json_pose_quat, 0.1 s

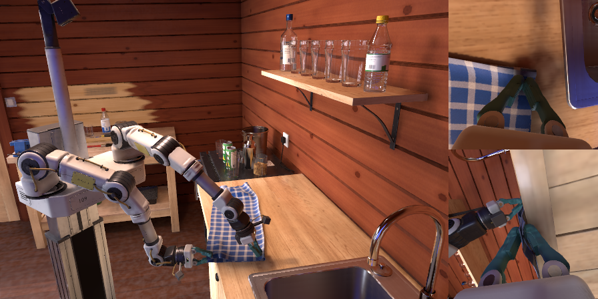R 509 134 918, 87 50 0, 1 -1 -100, 2. L 660 232 936, 43 19 -88, 42 -91 0, 0. Camera 1156 -663 1678, -55 77 -32, 82 57 -3
{"right": {"position": [0.509, 0.134, 0.918], "rotation": [0.610, -0.614, 0.350, -0.358], "gripper": 0.002}, "left": {"position": [0.660, 0.232, 0.936], "rotation": [0.049, -0.949, -0.207, -0.235], "gripper": 0.000}}

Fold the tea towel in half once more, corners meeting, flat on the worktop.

{"right": {"position": [0.510, 0.135, 0.943], "rotation": [0.611, -0.613, 0.350, -0.358], "gripper": 0.000}, "left": {"position": [0.659, 0.233, 0.962]}}
